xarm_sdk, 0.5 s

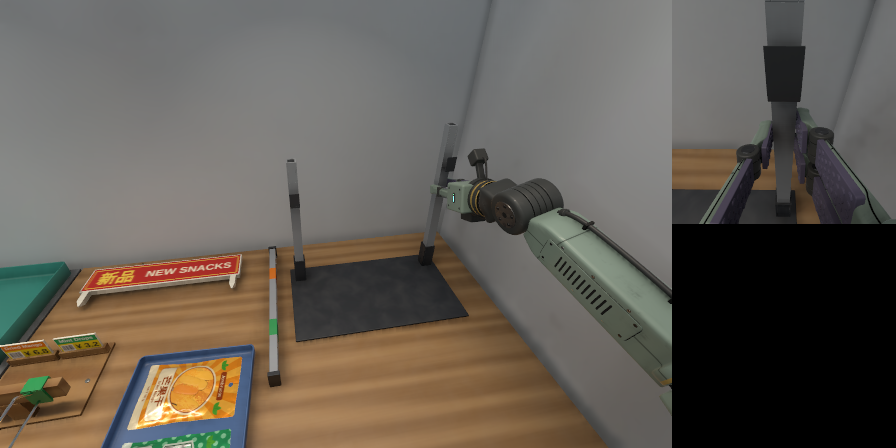R 896 -130 1033, 89 30 -35, 32 -95 0, 19. Base. Head 9 33. Camera 244 13 1348, 83 12 -55, 15 -99 0
arm.set_servo_cartesian([896.0, -130.2, 1032.6, 179.9, -69.5, 18.9])
arm.set_gripper_position(138)
base.move(0.0, 0.0, 0.0)
head.move(8.6, 33.3)

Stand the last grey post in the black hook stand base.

arm.set_servo_cartesian([895.6, -130.0, 999.2, 179.7, -69.6, 19.0])
arm.set_gripper_position(69)
base.move(-0.1, 0.2, 0.0)
head.move(8.7, 33.2)
